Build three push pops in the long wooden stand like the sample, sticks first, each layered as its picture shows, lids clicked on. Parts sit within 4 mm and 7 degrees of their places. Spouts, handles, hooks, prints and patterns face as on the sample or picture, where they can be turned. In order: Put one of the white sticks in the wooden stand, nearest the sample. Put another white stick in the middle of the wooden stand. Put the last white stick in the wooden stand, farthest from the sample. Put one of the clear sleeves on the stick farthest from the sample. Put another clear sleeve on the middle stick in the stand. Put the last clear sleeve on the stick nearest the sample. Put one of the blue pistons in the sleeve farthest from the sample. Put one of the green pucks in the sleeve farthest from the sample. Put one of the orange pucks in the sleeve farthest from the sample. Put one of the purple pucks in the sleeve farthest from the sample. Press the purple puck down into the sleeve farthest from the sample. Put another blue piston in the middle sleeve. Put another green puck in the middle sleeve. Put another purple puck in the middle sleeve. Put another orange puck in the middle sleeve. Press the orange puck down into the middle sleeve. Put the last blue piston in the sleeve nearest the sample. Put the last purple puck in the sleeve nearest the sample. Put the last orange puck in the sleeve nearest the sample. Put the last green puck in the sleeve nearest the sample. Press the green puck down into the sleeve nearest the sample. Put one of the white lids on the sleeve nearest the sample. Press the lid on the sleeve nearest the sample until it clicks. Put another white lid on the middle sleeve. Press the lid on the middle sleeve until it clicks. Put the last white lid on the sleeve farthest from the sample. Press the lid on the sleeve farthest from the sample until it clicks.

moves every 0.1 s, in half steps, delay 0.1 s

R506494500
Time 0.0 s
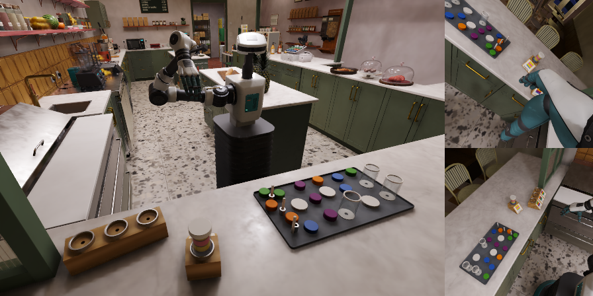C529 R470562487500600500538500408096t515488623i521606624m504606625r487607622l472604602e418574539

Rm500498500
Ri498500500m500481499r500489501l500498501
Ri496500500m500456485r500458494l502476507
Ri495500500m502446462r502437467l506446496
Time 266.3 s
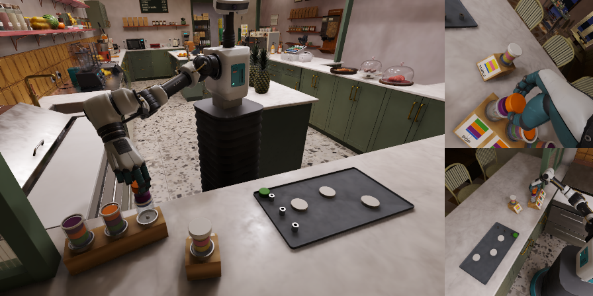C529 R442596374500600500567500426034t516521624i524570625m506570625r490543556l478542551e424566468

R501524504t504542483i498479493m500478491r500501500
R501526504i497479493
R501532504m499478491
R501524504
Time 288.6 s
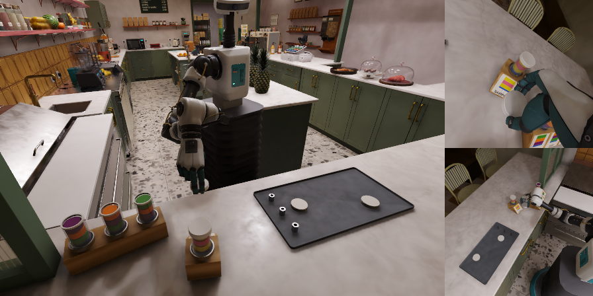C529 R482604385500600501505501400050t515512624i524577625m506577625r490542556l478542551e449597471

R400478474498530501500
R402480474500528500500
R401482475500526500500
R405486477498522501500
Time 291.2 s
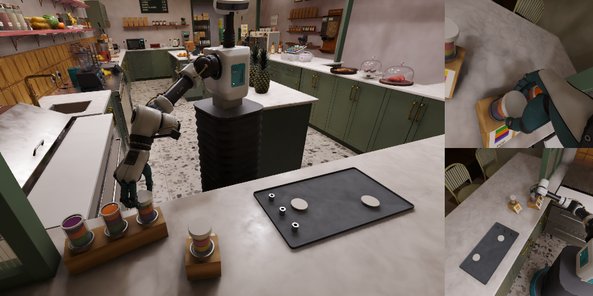C529 R441606373500600500470500405053t515510624i524577625m506578625r490542556l478542551e427581472

Rt500494500i499511500m500510500r500497503l501498504
Rt500498500i499506500m500506500r500499506l500499503
Rr500500504l501498505
R501488502r500500503l500500503
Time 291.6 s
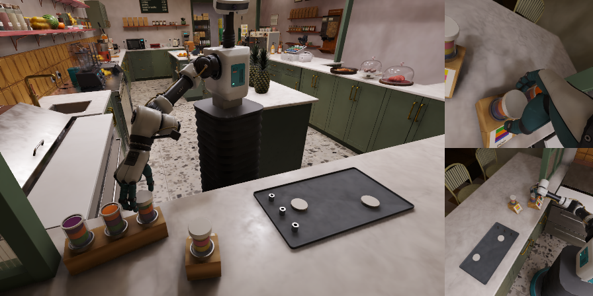C529 R441606374500600500470500405070t515504624i524589625m507589625r490540560l478541554e427581473

R501478502r500500502l500500503
R500472500r500500502l500500502
R498474494r500500502
R494480484r500500502
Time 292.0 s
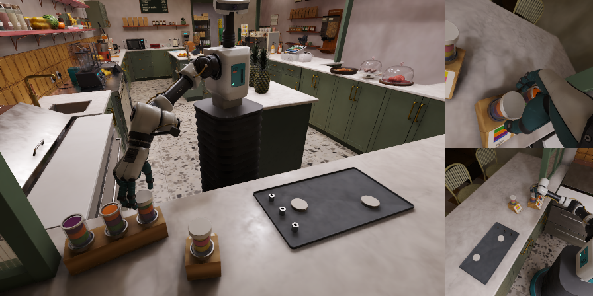C529 R441603373500600500470500405070t515504624i524589625m507589625r490540563l478540558e427580472

R492488473r500500502l501500501
R492496467
R492500467l500499501
R495504476
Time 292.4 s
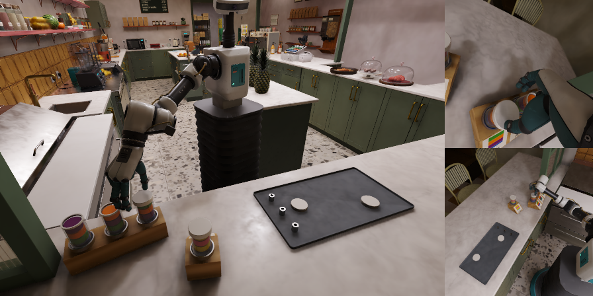C529 R440601369500600500470500405070t515504624i524589625m507589625r490540565l479540559e435581467

R498508489
R499514498
R500520503
R501530504t500502500
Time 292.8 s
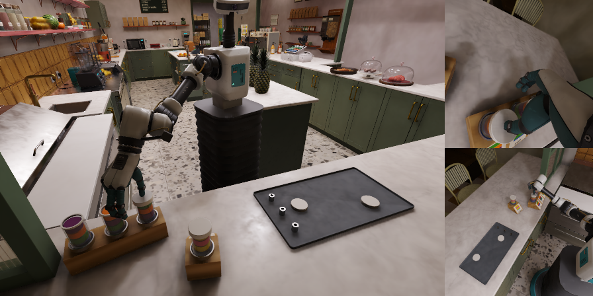C529 R438602364500600500470500405071t515503624i524589625m507589625r490540566l478539560e440581464

R501538504
R501544502t499502500
R501548502t498502501
R503550500
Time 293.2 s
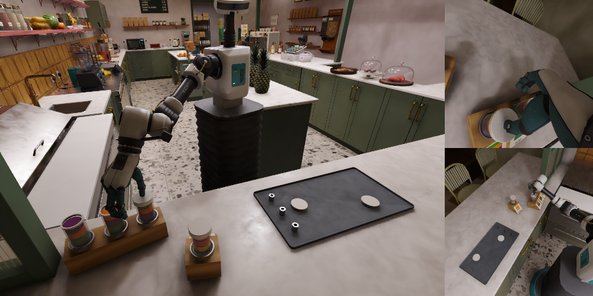C529 R438603364501600500470501405070t516504624i524589625m507589625r490540566l478539560e441581463

R503552500
Rt497502501
hold
hold
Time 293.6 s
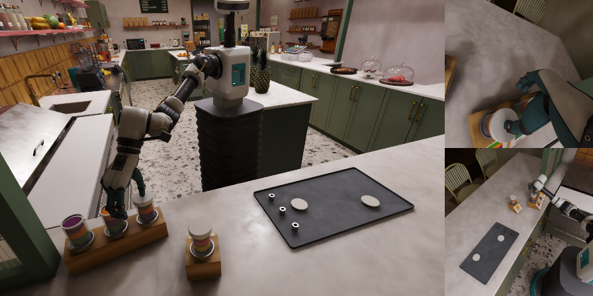C529 R438603364502600502470502405070t516504624i524589625m507589625r490540566l478539560e442581462

R501530502
R501508502
R506482500t497501501
R513458502493498504500
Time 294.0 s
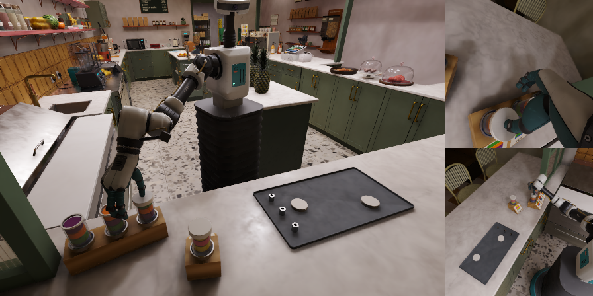C529 R438603364502600503470504405069t516505624i524589625m507589625r490540566l478539560e442581462

R534440505494494502500t499500500
R555442508496490501500t501499500
R556466506498492501500
R540488503498494501500t502499499
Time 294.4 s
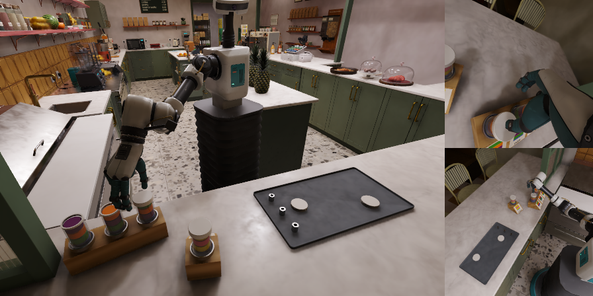C529 R445594364501600501473501404068t513506625i524589625m507589625r490540566l478539560e445580461

R520498501
hold
hold
hold
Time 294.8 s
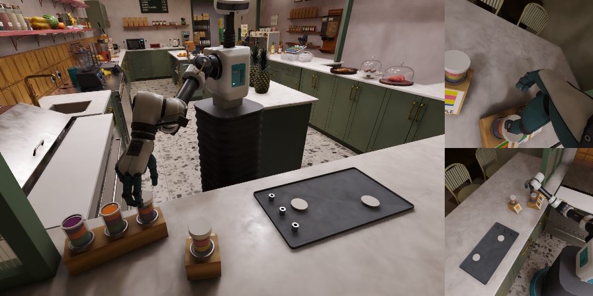C529 R450593364500600500476500403069t515505624i524589625m507589625r490540566l478539560e448581460

hold
hold
R503496503
R504494505
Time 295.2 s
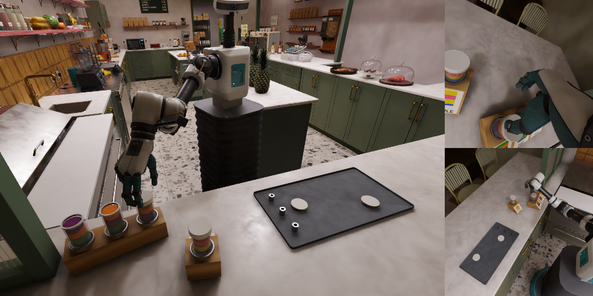C529 R450593364500600500476500403069t515505624i524589625m507589625r490540566l478539560e448581460

hold
hold
hold
B500500503
B500500510
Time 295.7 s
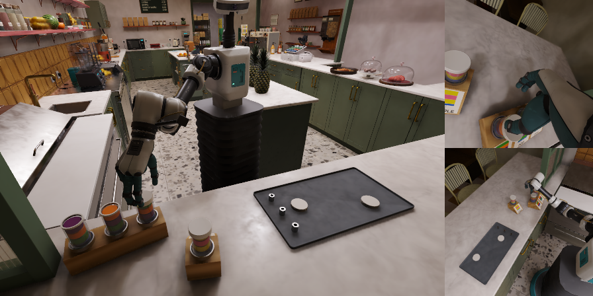C529 R450593364500600500476500403069t515505624i524589625m507589625r490540566l478539560e448581460

B500500521
B500500533
B500500543
B500500551
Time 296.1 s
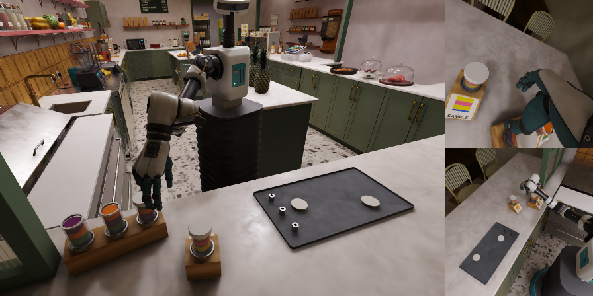C529 R465593360500600500484500401069t515505624i524589625m507589625r490540566l478539560e454581456

B500500560
B500500567
B500500573
B500500575
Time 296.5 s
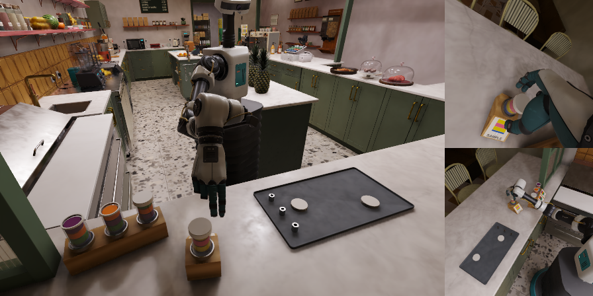C529 R497593355500600500500500400069t515505624i524589625m507589625r490540566l478539560e473581448

B500500578
R500496503 B500500578
B500500577
B500500574
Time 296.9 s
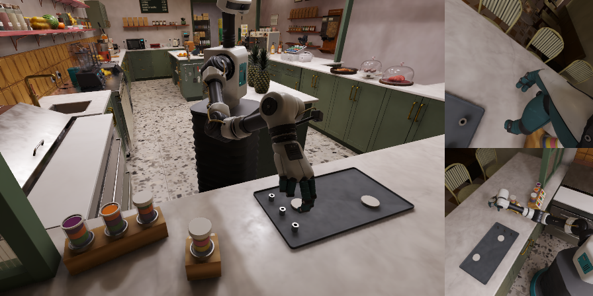C529 R550593358500600500526500403069t515505624i524589625m507589625r490540566l478539560e499581441

B500500570
B500500563
B500500555
B500500547
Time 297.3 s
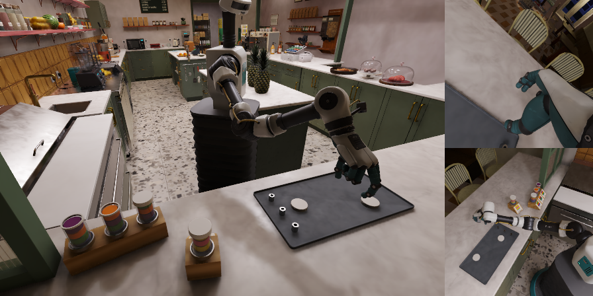C529 R590593370500600500545500411069t515505624i524589625m507589625r490540566l478539560e523581441

B500500537
B500500526
B500500515
hold
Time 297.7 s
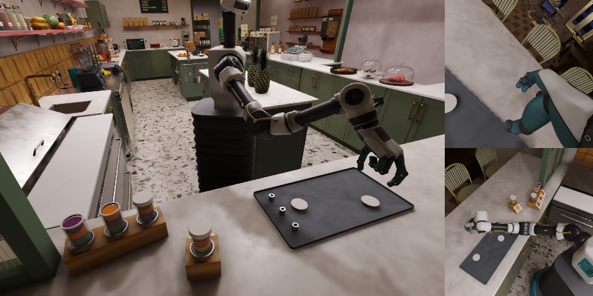C529 R608593379500600500554500416069t515505624i524589625m507589625r490540566l478539560e537581443

hold
hold
hold
hold
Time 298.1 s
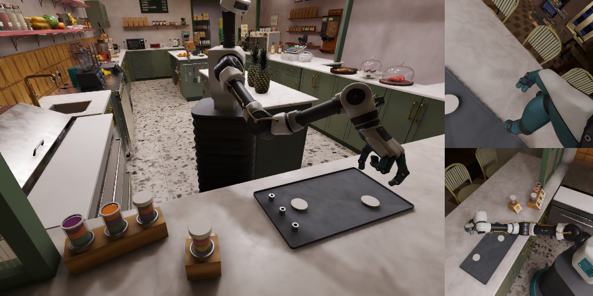C529 R608593379500600500554500416069t515505624i524589625m507589625r490540566l478539560e538581444

R506512513
R515528524500498500500
R528546534500496500500
R536560541500492500500
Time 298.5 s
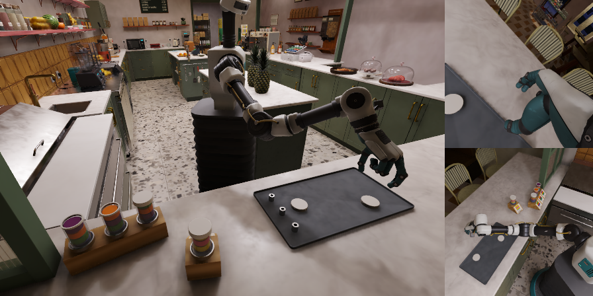C529 R611597382500600500555500416069t515505624i524589625m507589625r490540566l478539560e538583445

R539570548500490500500
R539568548500490500500
R539570548500488500500
R538568546499488498500
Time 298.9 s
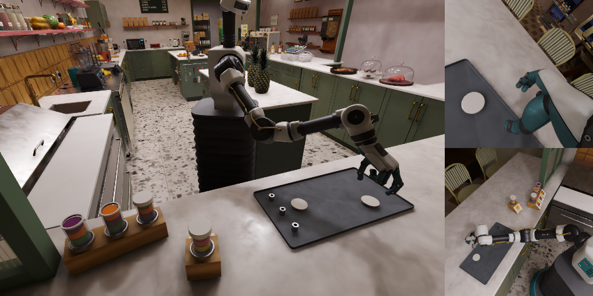C529 R620613392500600501561501420069t515505624i524589625m507589625r490540566l478539560e541591452

R538566546499488498500
R537560545500488500500
R530546537500492500500
R521530527499496498500
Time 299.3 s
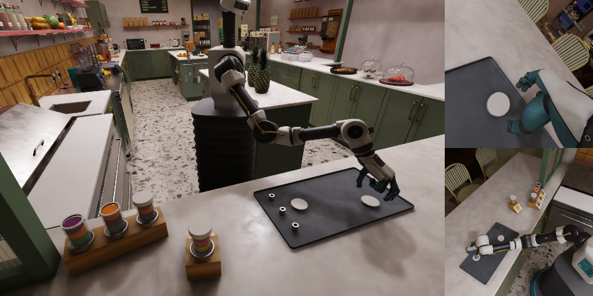C529 R628627401500600500567501426069t515505624i524589625m507589625r490540566l478539560e545597460

R510512515
R500502506
R497496503500500500500
hold
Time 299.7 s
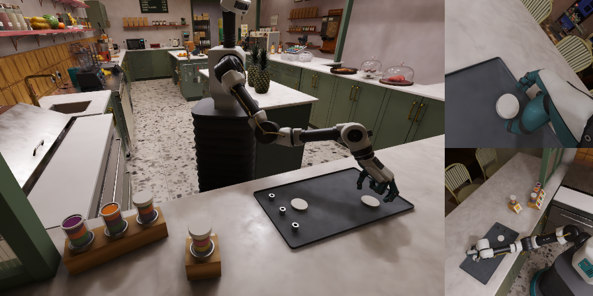C529 R630631403500600500568500427069t515505624i524589625m507589625r490540566l478539560e547598464

R500498503
R498514501
R498530501
R498538501
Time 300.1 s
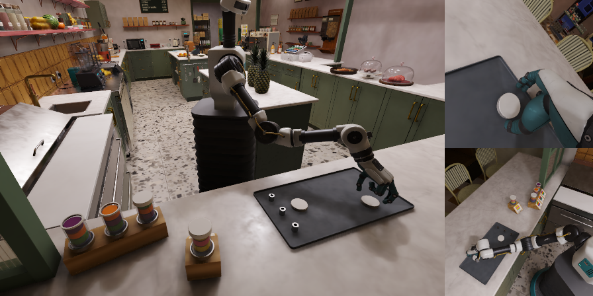C529 R630633403500600500568500427069t515505624i524589625m507589625r490540566l478539560e547598464

R497534503
R497518503
hold
hold
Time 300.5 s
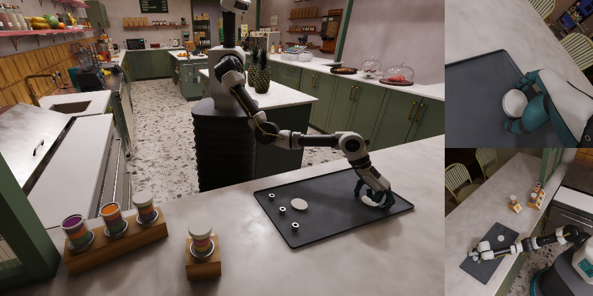C529 R631639403500600500568500427069t515505624i524589625m507589625r490540566l478539560e547600465

hold
hold
R498496501
R497496500
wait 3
Rt500507500i500495500m500495500
hold
